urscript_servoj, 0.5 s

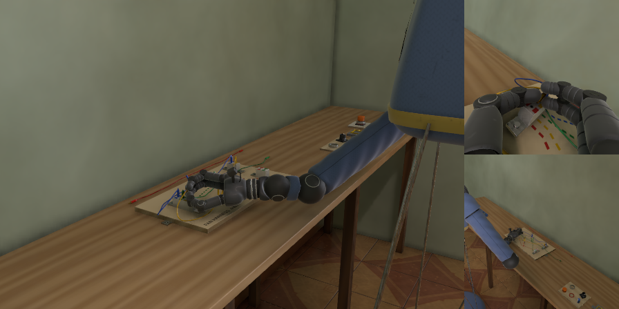R joints 24 34 -78 96 39 -9 107, 754 7 67, 87 49 -8, 48 -80 35, 0, tips 0 -12 158, 15 8 159, -15 11 161. Torso joints 898. Base. Camera -66 1033 604, 52 -80 -31, -84 -54 0
servoj([0.4136, 0.5971, -1.3624, 1.6702, 0.6732, -0.1538, 1.8607])
rq_move(255)
set_thumb([0.000, -0.012, 0.158])
set_index([0.015, 0.008, 0.159])
set_middle([-0.015, 0.011, 0.161])
set_torso([0.898])
set_base([0.000, 0.000, 0.0000])

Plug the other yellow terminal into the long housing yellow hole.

servoj([0.3850, 0.6417, -1.3061, 1.7935, 0.6098, -0.2509, 2.1257])
rq_move(230)
set_thumb([0.000, -0.018, 0.159])
set_index([0.015, 0.018, 0.160])
set_middle([-0.015, 0.018, 0.160])
